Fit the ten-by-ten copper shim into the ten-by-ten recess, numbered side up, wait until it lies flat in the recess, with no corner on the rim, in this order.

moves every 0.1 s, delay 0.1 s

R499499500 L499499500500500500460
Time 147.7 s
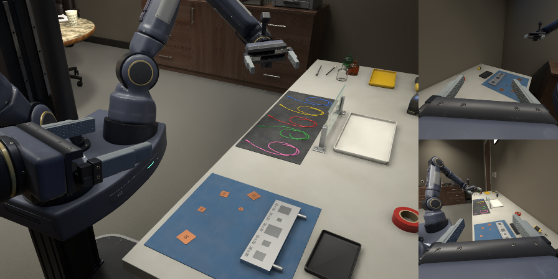C530 R471556350564516575576495435110e397509364 L544575477510512401401510491110e482514527

L505504496503499501460
L513512488507498502460
R499500501 L515520476511498503460
L512525464515497504460
L504527456517496504460
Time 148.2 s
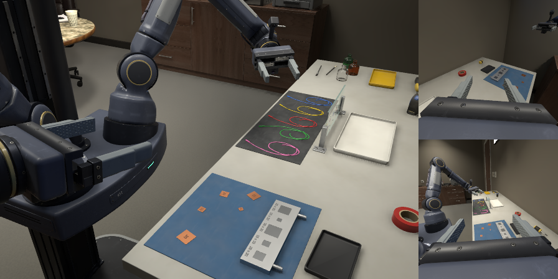C530 R471556350564516575576495435110e397509364 L550581470512524404401507489070e484514526

L495526454517496504460
L488525454517496505468
L484524454518495505500
L482522456518495504500
L480522457518496504500
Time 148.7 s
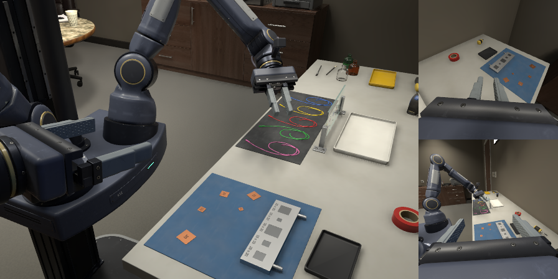C530 R471556350564516575576495435110e397509364 L546596445515554417401502484024e484511518

L478523457518496505500
L477522458517496505500
L476522459517496505500
L477522461517496505500
L475523461517496505500
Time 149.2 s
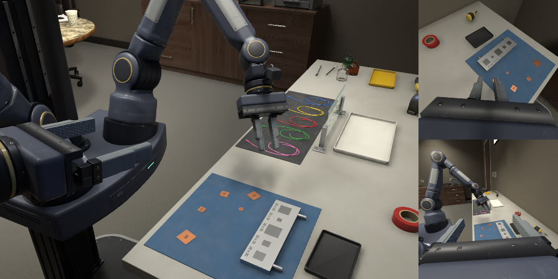C530 R471556350564516575576495435110e397509364 L533610420513581443403500477024e486508495

L474525463516496504500
L474527464517496504500
L477529469516496505500
L482527477513496504500
L488525488510497503500
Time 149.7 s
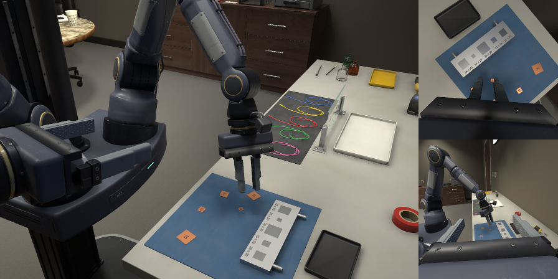C530 R471556350564516575576495435110e397509364 L521624402509595470405500470024e478512460

L493517495506499502500
L497508499
L499501501500500500500
hold
hold
L499499501500500500500
